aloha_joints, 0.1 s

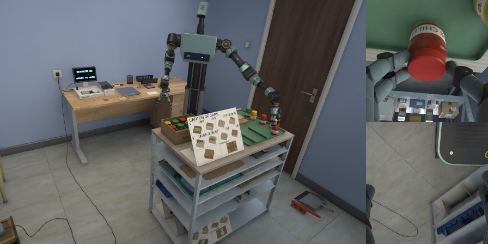R joints -52 11 113 8 -60 -90, 98 -278 802, 0 1 -100, -9 100 1, 126, tips 0 -75 146, 12 74 147, -12 74 147. L joints 27 46 38 36 -59 -74, 484 727 943, 22 26 -94, -77 64 0, 40, tips 0 30 145, 12 -28 146, -12 -28 147. Torso joints 886. Base. Camera 2294 204 1751, -89 -11 -45, -17 98 9
[0.472, 0.810, 0.656, 0.621, -1.022, -1.283, 0.32, 0.000, 0.030, 0.145, 0.012, -0.028, 0.146, -0.012, -0.028, 0.147, -0.913, 0.190, 1.965, 0.144, -1.044, -1.578, 1.00, 0.000, -0.075, 0.146, 0.012, 0.074, 0.147, -0.012, 0.074, 0.147, 0.886, 0.000, 0.000, 0.000]

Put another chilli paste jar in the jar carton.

[0.465, 0.813, 0.669, 0.624, -1.029, -1.277, 0.19, 0.000, 0.002, 0.135, 0.012, -0.008, 0.140, -0.012, -0.008, 0.141, -0.913, 0.191, 1.965, 0.145, -1.044, -1.578, 1.00, 0.000, -0.075, 0.146, 0.012, 0.074, 0.147, -0.012, 0.074, 0.147, 0.886, 0.000, 0.000, 0.000]
